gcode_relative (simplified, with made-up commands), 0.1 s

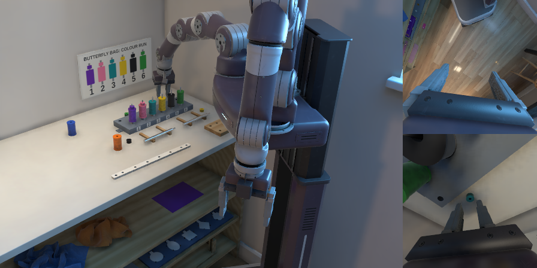R 228 -741 845, 2 -21 -98, 100 10 0, 33. L 182 402 1039, 0 -1 -100, -87 50 0, 94. Base. Camera 471 1184 1704, -19 -85 -48, -98 20 4

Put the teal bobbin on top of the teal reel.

T1 G91 G1 X0.6 Y0.4 Z-7.6
